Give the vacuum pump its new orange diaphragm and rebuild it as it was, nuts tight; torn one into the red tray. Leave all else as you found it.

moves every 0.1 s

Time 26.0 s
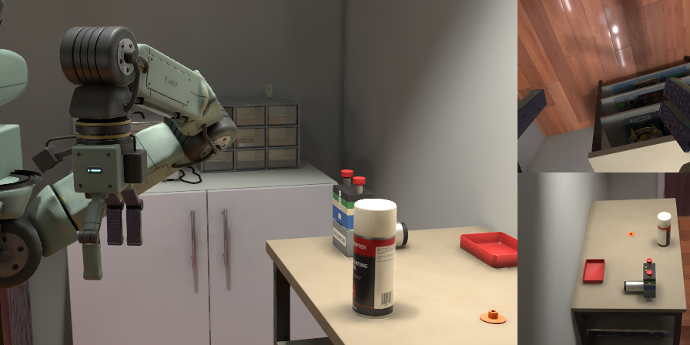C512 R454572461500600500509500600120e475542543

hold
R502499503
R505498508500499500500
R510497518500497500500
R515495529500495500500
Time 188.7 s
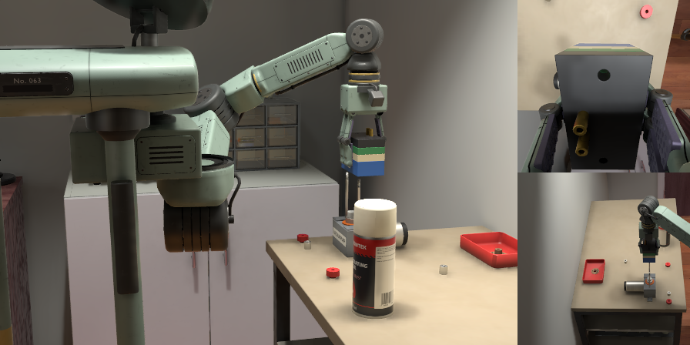C512 R552569622500600499402500479056e472547637

R493500532e489500500
R495504524e492504502
R497508516e492500500
R498509508e493499499
R499507503e496500500
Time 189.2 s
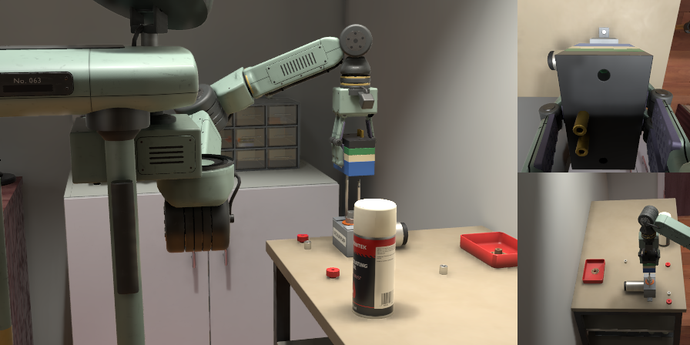C512 R549572634500600500402500478056e467548637

hold
hold
hold
R500500500
R500502500
R499505499
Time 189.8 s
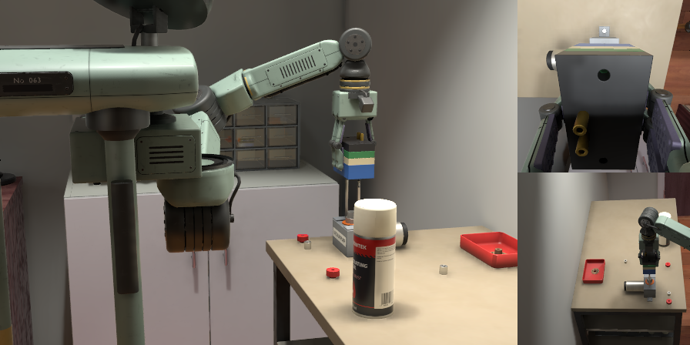C512 R549573634500600500402500478056e466548637

R499508499
R500509500
R500509500
R500508500
R500507500
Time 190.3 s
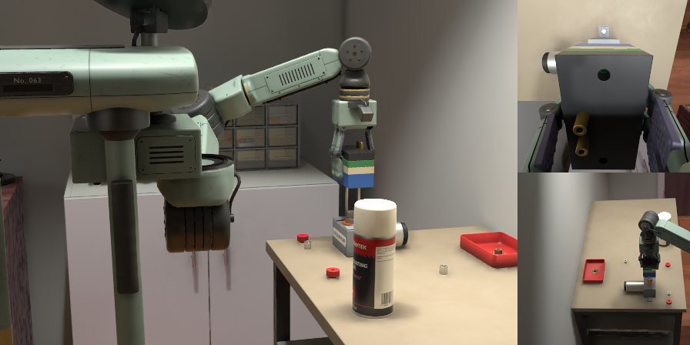C512 R549578634500600500402500479056e465551638

hold
hold
hold
R500505500
R500512500
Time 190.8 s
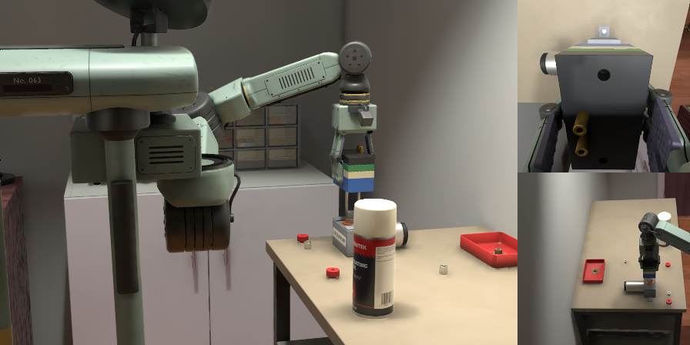C512 R549581634500600500402500478056e465552639

R500520500
R500523500
R500524500e493503500
R500524500e491497498
R500522500e493498499
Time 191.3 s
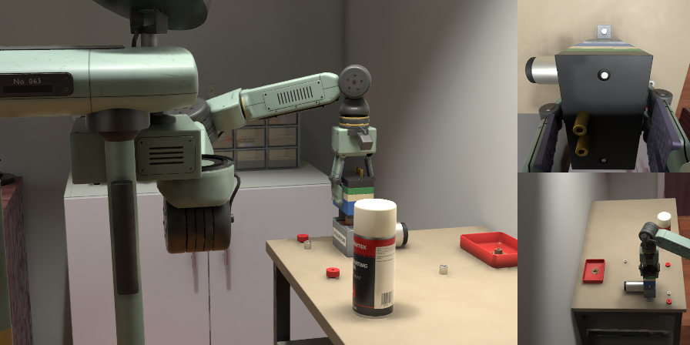C512 R549594634500600500402500479056e462555640

R500522500e495504501
R500516499
R499509500
R500503500
hold
hold
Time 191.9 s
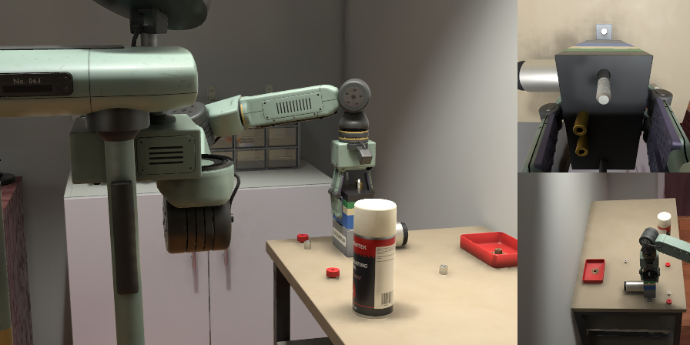C512 R549600634500600500402500478056e461557640

R500501500500500500516
hold
hold
hold
hold
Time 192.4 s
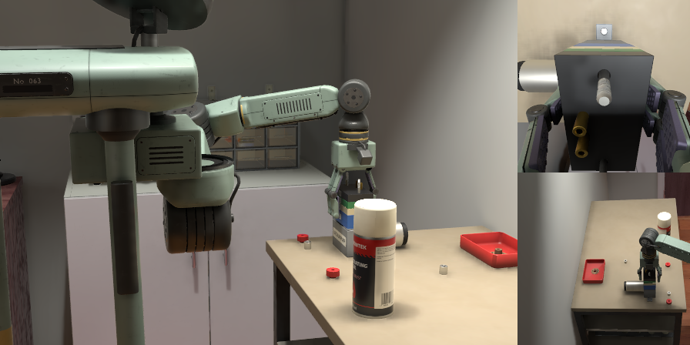C512 R549600634500600500402500478072e461557640

hold
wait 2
R500494500
R500487500
R500475500
R500465500
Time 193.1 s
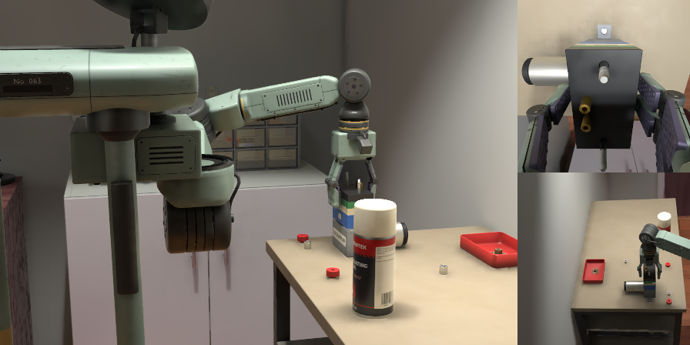C512 R549593634500600500402500478072e461554639

R500457500
R497452500500500500460e507484494
R482463502500500500460e493492496
R465477505500500500460
R453493507500500500461
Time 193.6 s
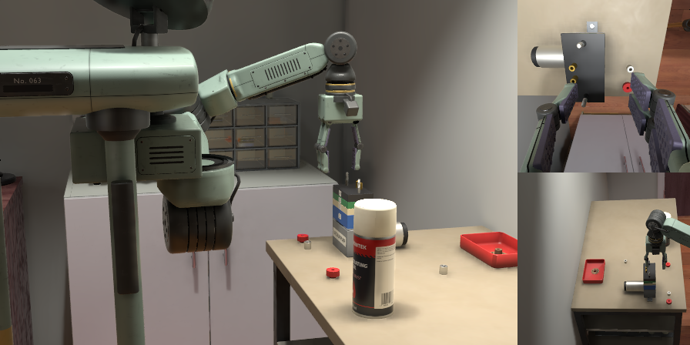C512 R539574635501600500402501478056e458548636

R452506507e452503490
R463525505e457504489
R476539503e469513495
R490546502e483520502
R497545501
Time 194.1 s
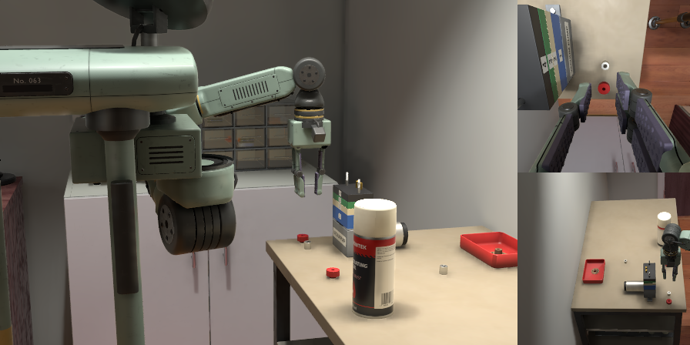C512 R526591637501600500402501479028e439554634

R500540500
R500534500
R500527500
R500522499
R500515500
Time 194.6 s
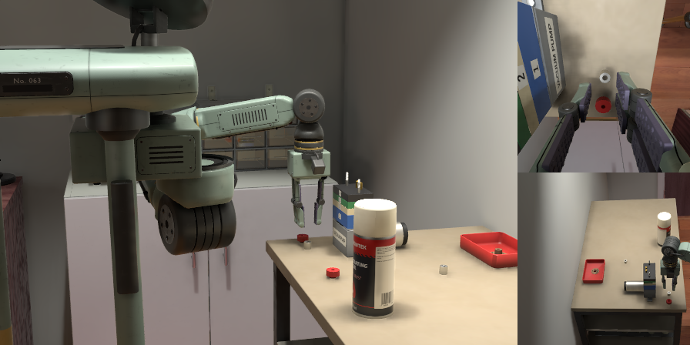C512 R526606637500600500402500479028e437563635

R500510500
hold
R500501500
hold
hold
R500506500
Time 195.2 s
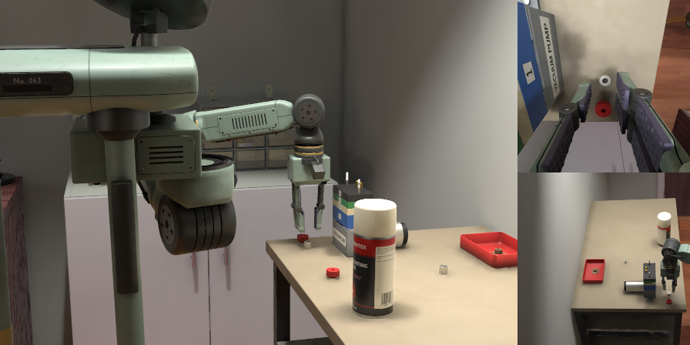C512 R526608637501600500402501479028e436564636

R500512500
R499519500
R499521500
R500517499
R500511500
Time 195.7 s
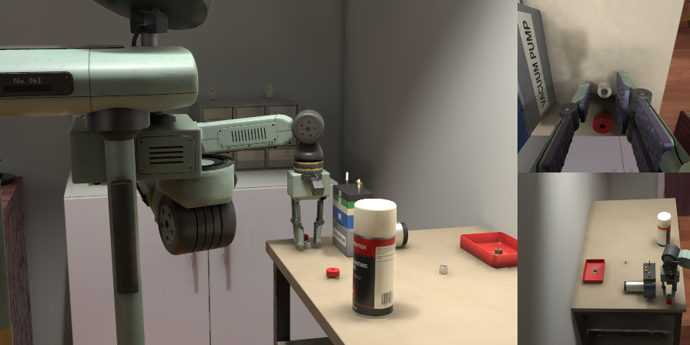C512 R525617637500600500402500479028e436568636

R500506500
hold
hold
R500500500500500500471
hold
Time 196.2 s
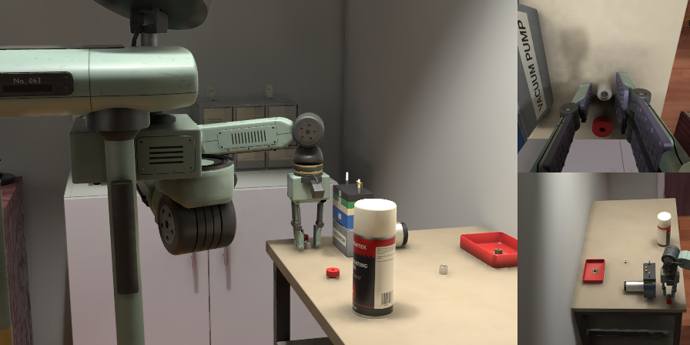C512 R525618637500600500402500479025e435569636

hold
hold
hold
hold
hold
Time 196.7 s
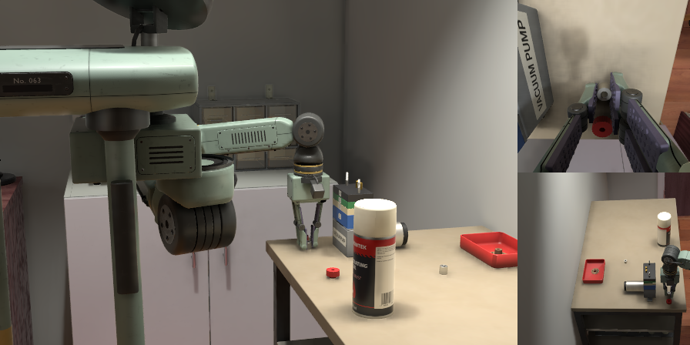C512 R525618637500600500402500479014e435569636

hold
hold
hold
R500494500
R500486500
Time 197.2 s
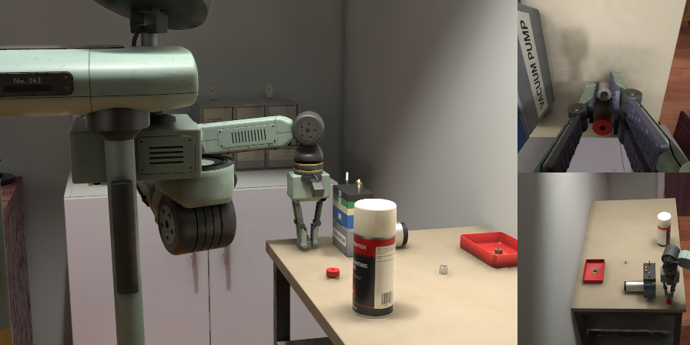C512 R525617637501600500402501479014e435569636

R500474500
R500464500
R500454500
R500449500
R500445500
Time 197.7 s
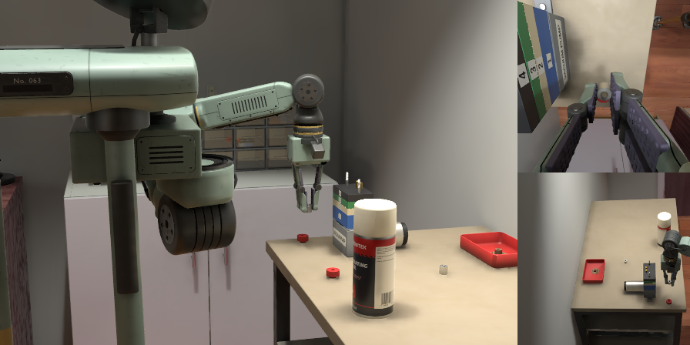C512 R525595637501600500402501479015e437559635

R501447500
R505448502e516471494
R512451504e524476498
R526466507e537490507
R537485511e544498511
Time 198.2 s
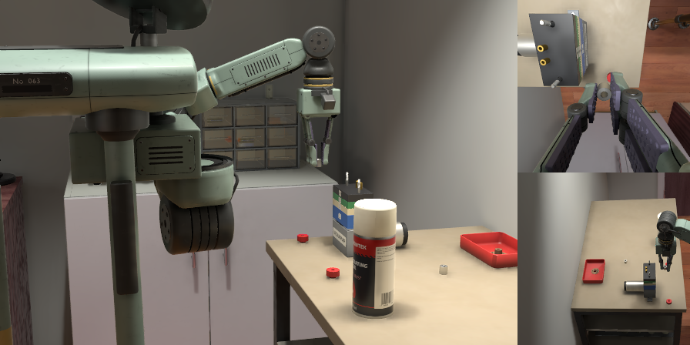C512 R533572639500600500402500479014e448548634

R540497512
R536500510
R526505507
R518510506
R509511504
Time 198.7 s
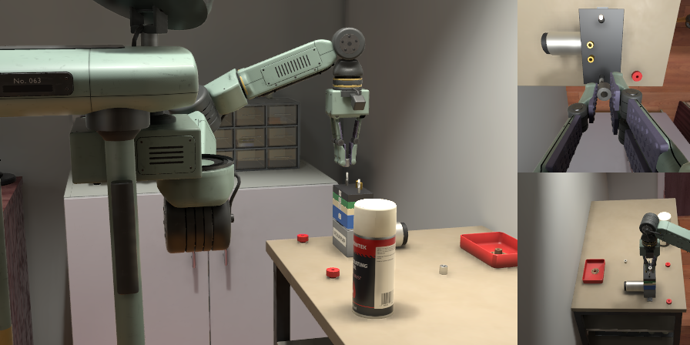C512 R547574643500600500402500479014e464548637

R503509502
R500505500500500500500
hold
hold
R500501500
R501503500
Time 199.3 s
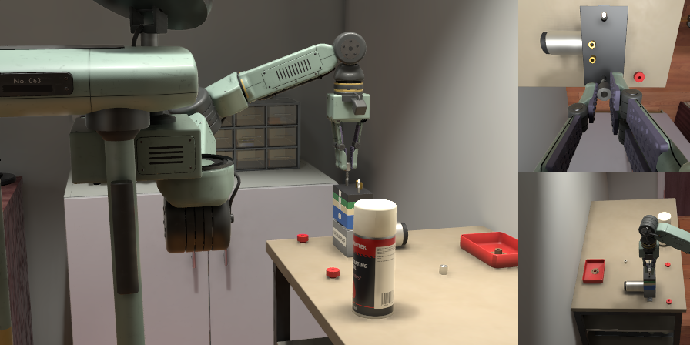C512 R547576643500600500402500479014e464549638

R501506500
R500509499
R499511499
R500511500
R500511501
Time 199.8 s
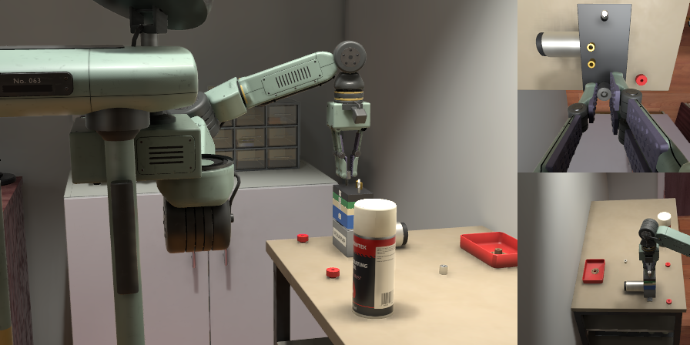C512 R547581643500600500402500479014e463551638

R500511500
R500509500
R500506500
R500503500
hold
hold
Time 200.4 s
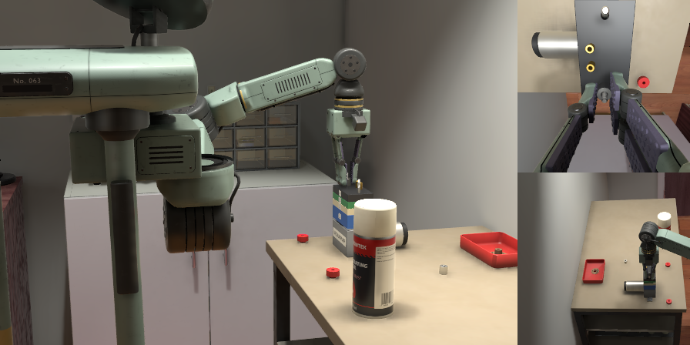C512 R547584643500600500402500479014e462553639

R500501500500500500515
hold
hold
hold
hold
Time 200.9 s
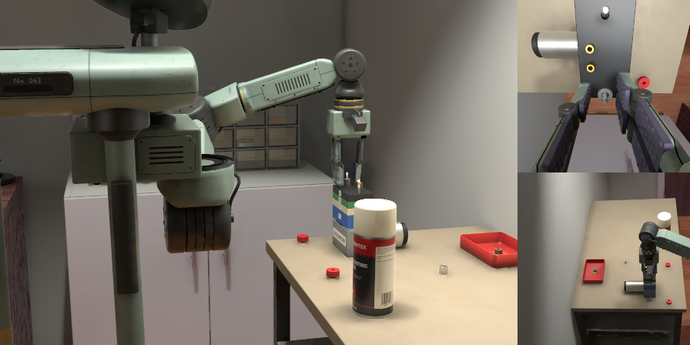C512 R547584643500600500402500479029e462553639

hold
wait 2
R500494500
R500486500
R501474499
R504468495
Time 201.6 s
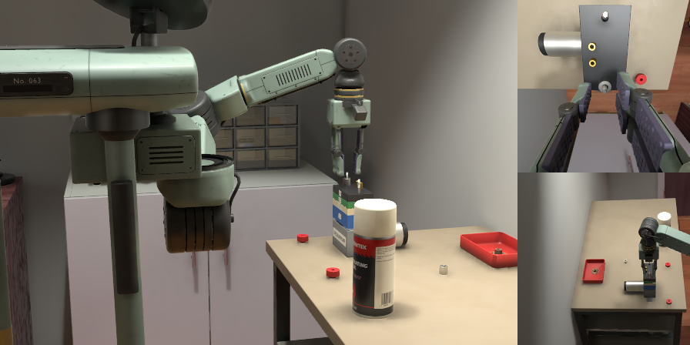C512 R548576643500600500402500479029e463551638

R516475481e522488496
R528488467e531493498
R536497460
R536500460
R536501458
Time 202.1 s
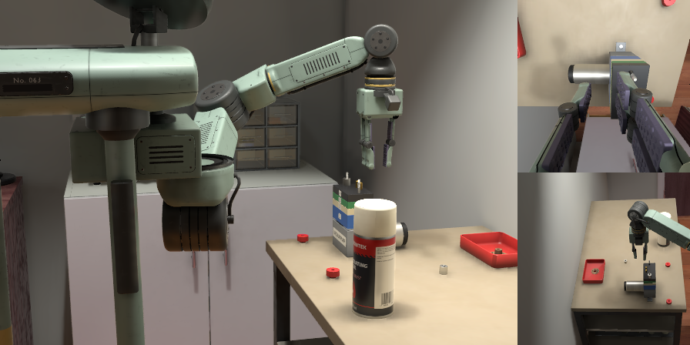C512 R563572625500600500402500479029e479545636

R536501458
R535501459
R535502460e539500489
R535508460
R534516462
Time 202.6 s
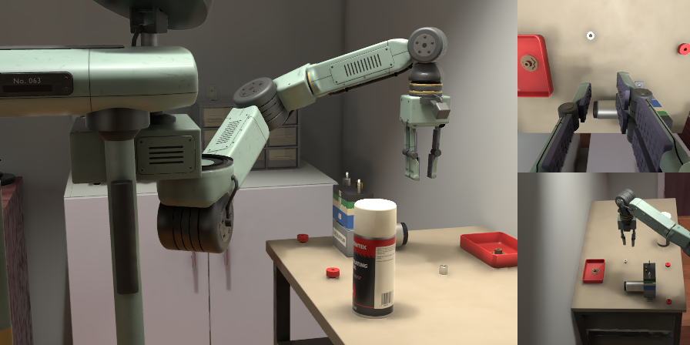C512 R582574604500600500402500478029e500544630

R528528468
R521538476
R513546485
R506546493
R502541498
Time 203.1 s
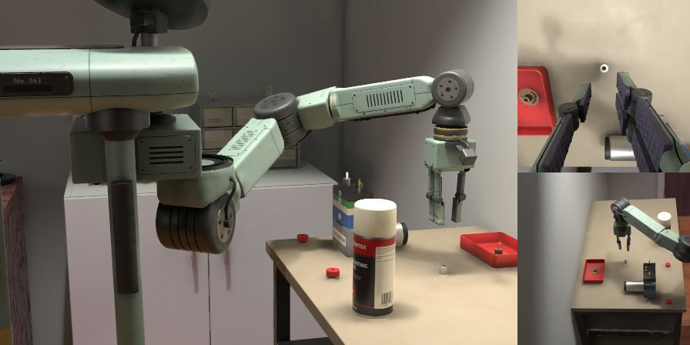C512 R591595594500600500402500479029e510551630

R500535500
R500529500
R500523501
R500516500
R499510500
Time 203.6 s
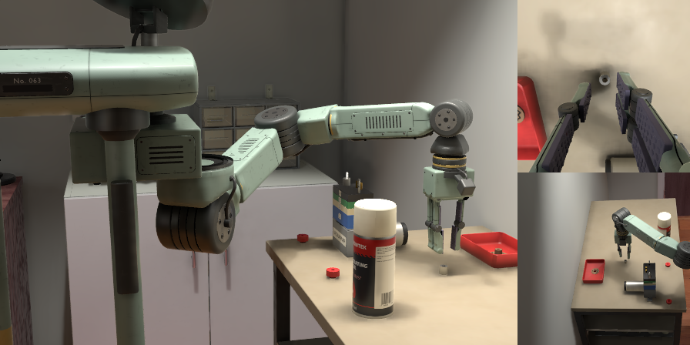C512 R591608594500600500402500479029e509558632

R500504500
hold
R500500500
hold
R500501500
R500506500
R499512500
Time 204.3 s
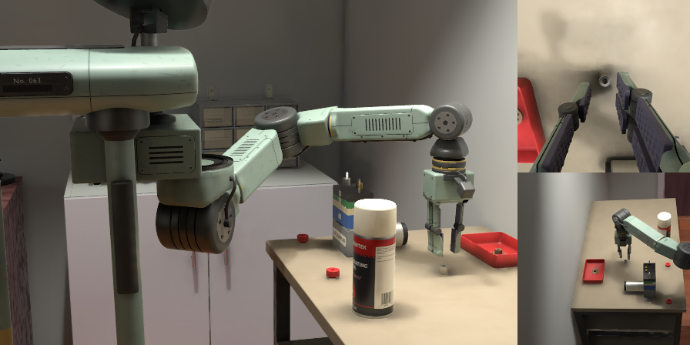C512 R591609594500600500402500479029e509559633

R499519500
R500521500
R500517500
R500512500
hold
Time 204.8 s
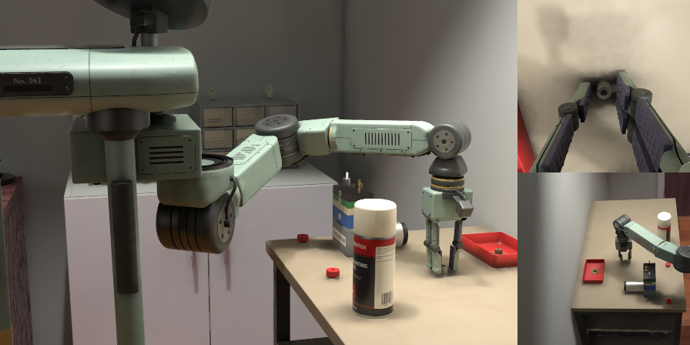C512 R590618594500600500402500478029e509563634

R500502500
hold
R500500500500500500471
hold
hold
hold
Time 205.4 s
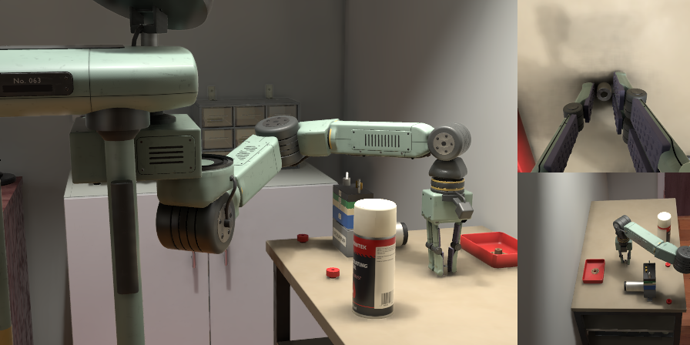C512 R591618594500600500402500479017e509563634

hold
hold
hold
hold
hold
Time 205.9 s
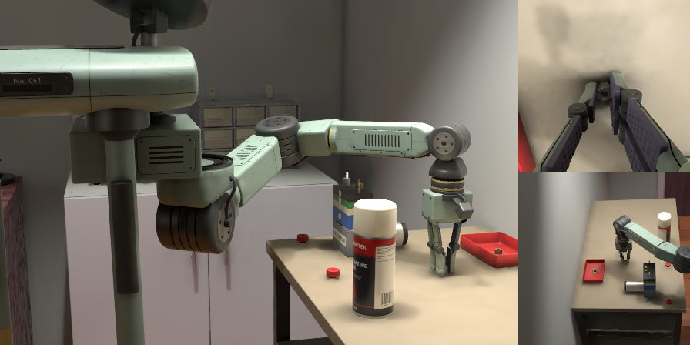C512 R591618594500600500402500479014e509563634

hold
R500494500
R500487500
R500475500
R500464500
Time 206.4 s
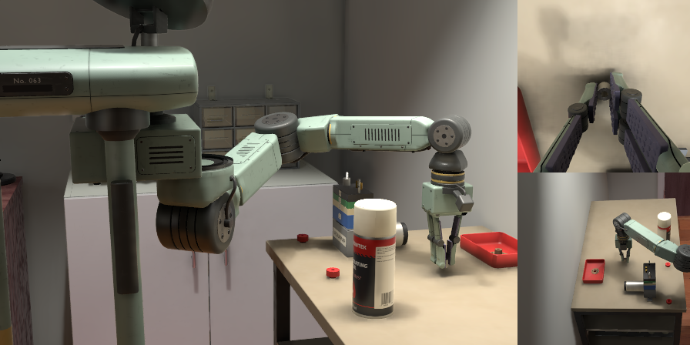C512 R591613594500600500402500479014e509561633

R500454500
R499449500
R498447501
R496447504
R489450510
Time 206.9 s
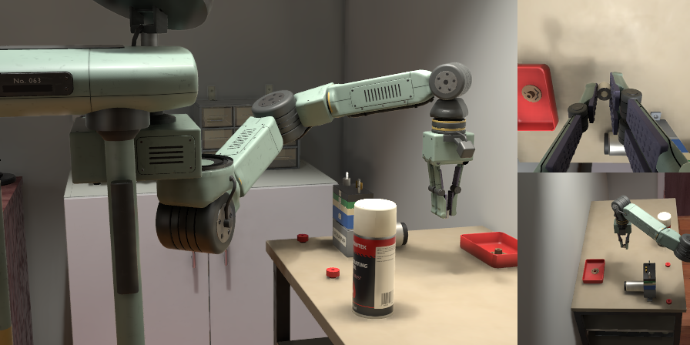C512 R590587595500600500402500479014e509549629

R480455516
R470467524
R463479529
R460491532
R458497533
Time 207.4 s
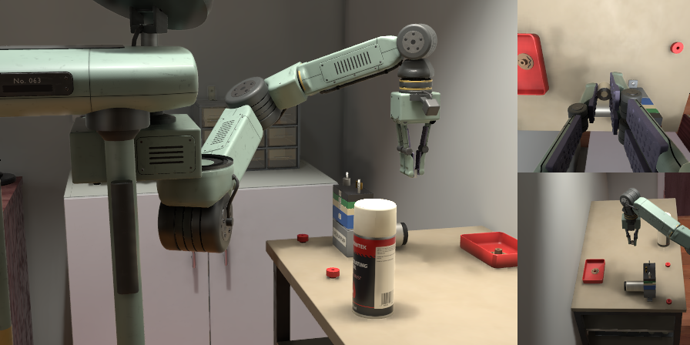C512 R574571607501600500402501479014e493544633

R460500531
R462501529
R468501525
R473502521
R480505516e478504503
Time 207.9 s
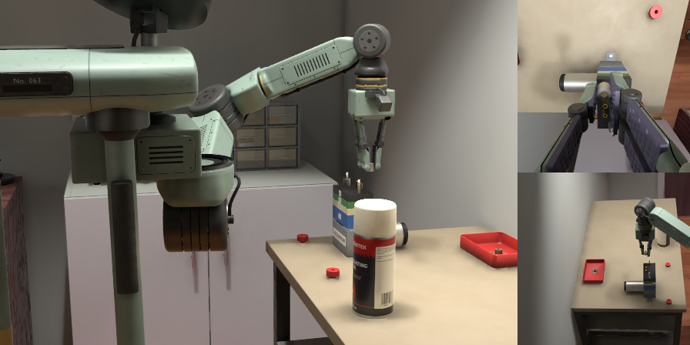C512 R555571622501600500402501479014e474548637

R487509511e482498499
R494510506e486494497
R498508502e492494497
R500504500e496496498
hold
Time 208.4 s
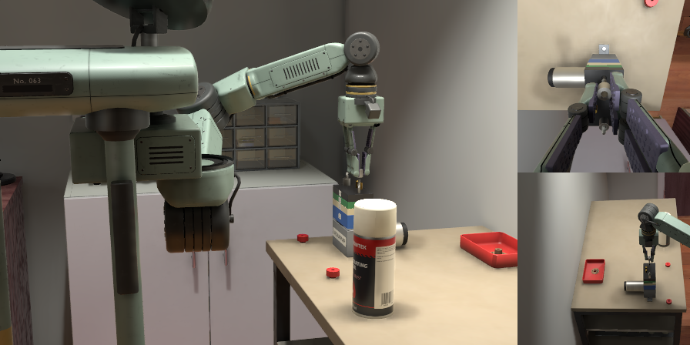C512 R551575624500600500402500479014e468546637

R500500500
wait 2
R500501500
R500503500
R500506500
R500509500
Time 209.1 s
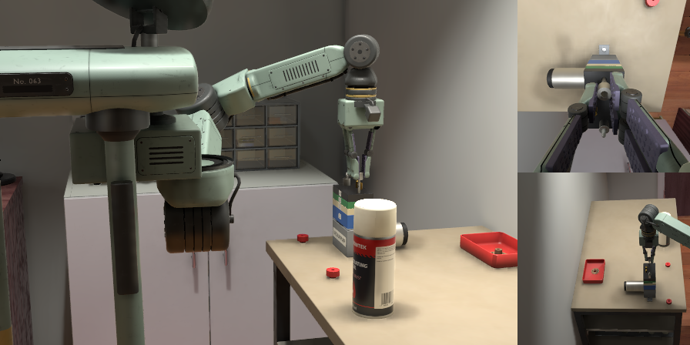C512 R551577624500600500402500479014e468547637

R500511500
R500511500
R500511500
R500511500
R500509500
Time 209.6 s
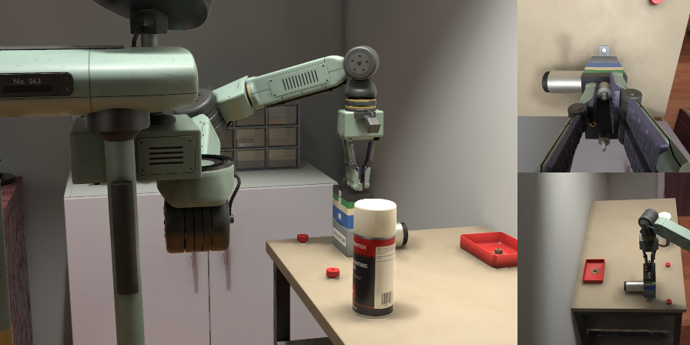C512 R551583624500600500402500479014e467550638

R500507500
hold
hold
R500501500500500500515
hold
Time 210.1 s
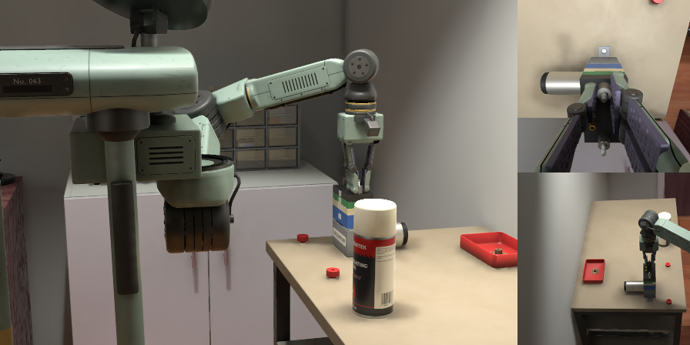C512 R551584624500600500402500479018e466551638

hold
hold
hold
hold
R500494500500500500511
R500486499
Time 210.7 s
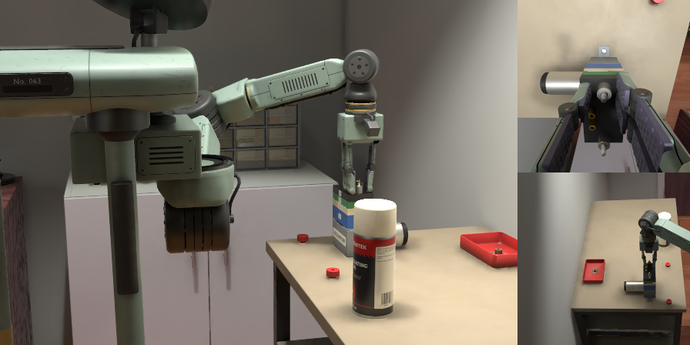C512 R551583624500600500402500479029e466550638

R499474498
R497467493e507490496
R489476478e502495498
R481489461e495500500
R476498452
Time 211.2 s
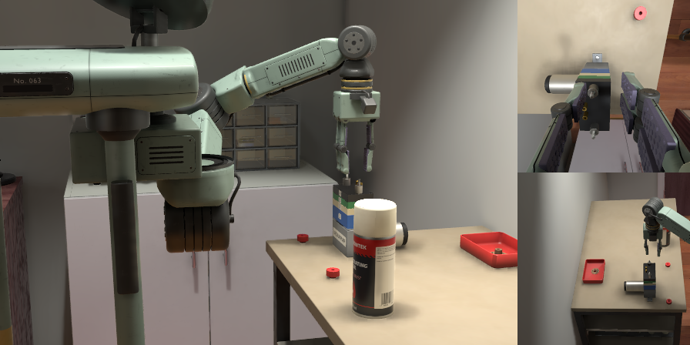C512 R547572615501600500402501479040e467547637

R475501451e494500500
R476505451e496500500
R478511454
R483527466
R490542480
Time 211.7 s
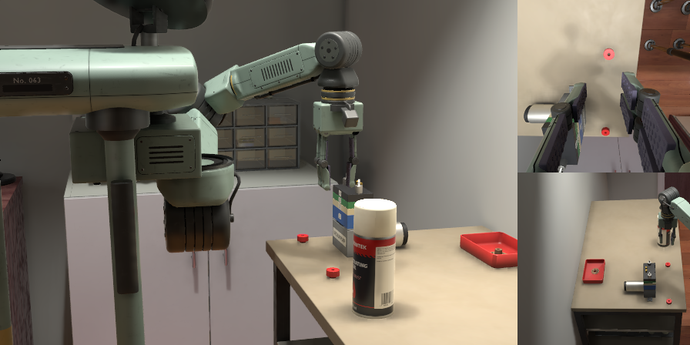C512 R537575593501600501402501479040e464547637

R496550492
R498549497
R499543499e496519506
R500537500e496515505
R500529500
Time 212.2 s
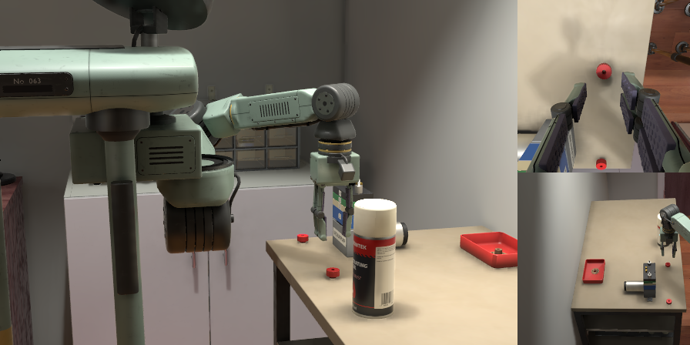C512 R535600590500600500402500479040e462557640

R500523500
R500516500
R500509500
R499504500
R500501500
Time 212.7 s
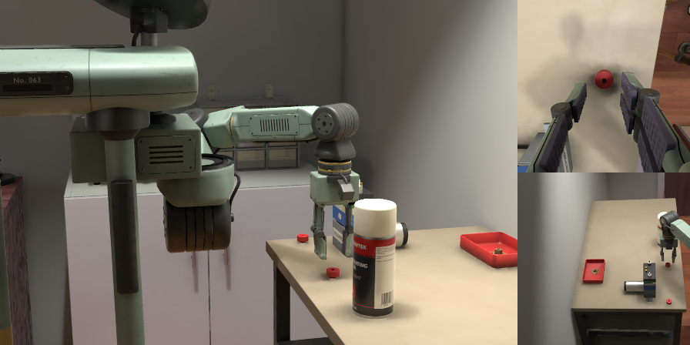C512 R535608590500600500402500479040e462561642

hold
hold
R500506500
R500513500
R500519500
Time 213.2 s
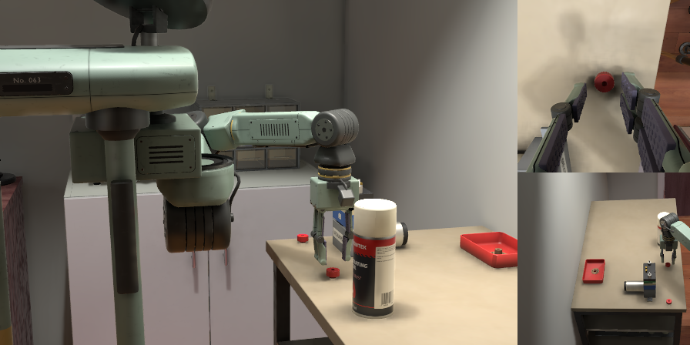C512 R535612590500600500402500479040e462562642

R500520500
R500517500
R500512500
hold
R500502500
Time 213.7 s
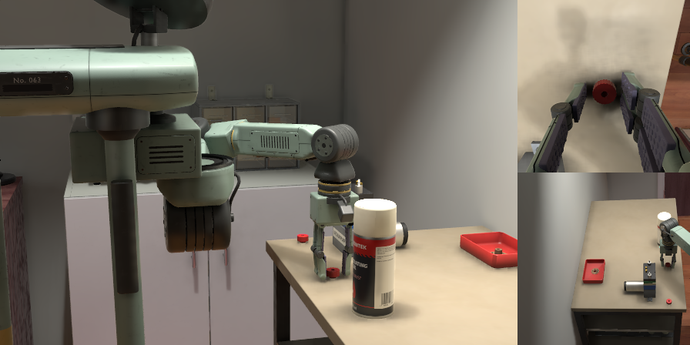C512 R535618590500600500402500479040e462565643

hold
R500500500500500500460
hold
hold
hold
hold
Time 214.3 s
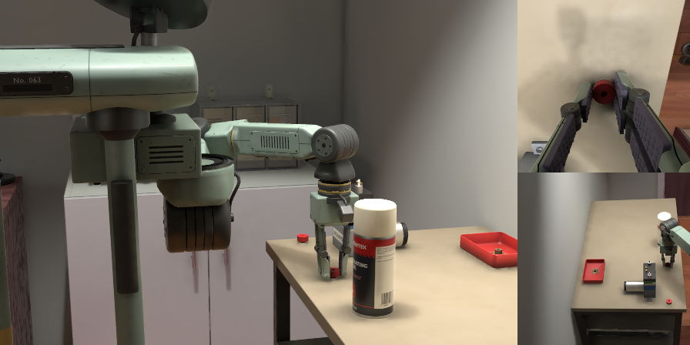C512 R535618590500600500402500479025e462565643

hold
hold
hold
hold
hold
